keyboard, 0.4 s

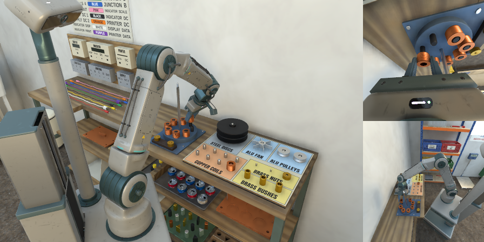R 20 588 1075, -35 87 36, -71 0 -70, 33. Base. Camera 668, -2 49 87, 100 4 0

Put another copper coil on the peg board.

> d22 r21 s57 x13
